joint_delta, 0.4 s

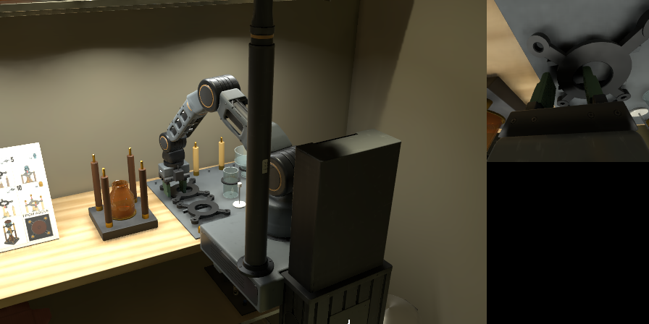R joints -10 56 81 0 42 11, 586 91 31, 0 0 -100, -1 -100 0, 47. Torso joints 588. Base. Camera -929 735 880, 78 -47 -41, -51 -86 2

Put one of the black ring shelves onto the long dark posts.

R499504501498493503461 B500500500
